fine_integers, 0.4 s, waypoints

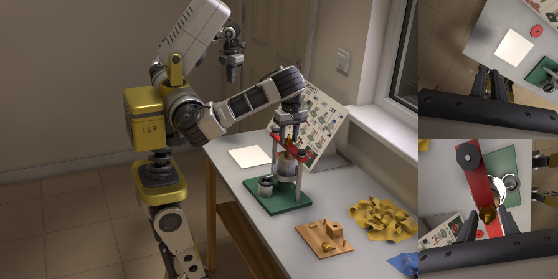R 440 -83 236, 0 0 -100, -100 -3 0, 40. L 370 335 322, 0 0 -100, 33 -94 0, 12. Base. Camera -305 -1435 1074, 27 83 -48, 95 -31 -1
43990,-8252,23592,22556,-21867,5,4015,36980,33505,32205,30962,5293,-42,1239,0,0,0

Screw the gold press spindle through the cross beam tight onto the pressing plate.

44058,-8176,23650,24485,-19705,1,3893,37031,33400,32306,30969,5388,39,1239,2,1,-6
